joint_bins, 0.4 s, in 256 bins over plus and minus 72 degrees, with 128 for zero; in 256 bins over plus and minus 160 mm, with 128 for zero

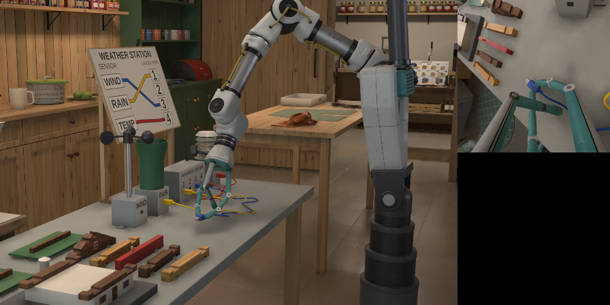R joints 131 -14 -145 99 -141 -11 86, 486 210 814, 5 56 -83, -7 -82 -56, 40, tips 0 53 154, 13 3 201, -12 3 201. Torso joints 285. Base. Camera -299 1773 1305, 41 -90 -18, -91 -41 1

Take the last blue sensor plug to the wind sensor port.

138 117 128 128 153 144 147 36 128 128 128 128 128 128 128 128 128 128 128 128 128
